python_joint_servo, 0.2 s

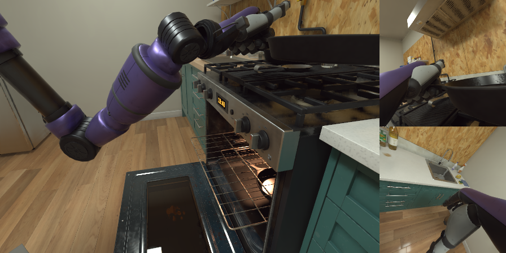R joints 118 6 -88 92 -104 91 -94, 722 119 842, 0 0 -100, 100 0 0, 168, tips 26 -19 216, 37 182 218, 7 183 219, -22 184 213, -49 181 180. L joints 15 18 25 118 -46 -69 65, 652 937 677, 47 65 -60, 14 -72 -68, 0, tips 95 -175 136, 36 -61 121, 8 -73 110, -22 -81 103, -52 -84 100. Torso joints 411. Camera 795 250 748, -52 74 -43, 83 55 -5
right.servo_j([2.053, 0.098, -1.539, 1.606, -1.813, 1.587, -1.641])
right.gripper.move(0.168)
right.move_thumb(0.026, -0.019, 0.216)
right.move_index(0.037, 0.182, 0.218)
right.move_middle(0.007, 0.183, 0.219)
right.move_ring(-0.022, 0.184, 0.213)
right.move_little(-0.049, 0.181, 0.180)
left.servo_j([0.259, 0.312, 0.441, 2.057, -0.804, -1.201, 1.137])
left.gripper.move(0.000)
left.move_thumb(0.095, -0.175, 0.136)
left.move_index(0.036, -0.061, 0.121)
left.move_middle(0.008, -0.073, 0.110)
left.move_ring(-0.022, -0.081, 0.103)
left.move_little(-0.052, -0.084, 0.100)
torso.move(0.411)

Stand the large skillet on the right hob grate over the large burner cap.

right.servo_j([2.053, 0.102, -1.538, 1.613, -1.814, 1.587, -1.637])
left.servo_j([0.290, 0.279, 0.482, 2.085, -0.744, -1.213, 1.190])
left.move_index(0.039, -0.071, 0.108)
left.move_middle(0.009, -0.077, 0.105)
left.move_ring(-0.022, -0.082, 0.102)
left.move_little(-0.052, -0.085, 0.099)
torso.move(0.412)
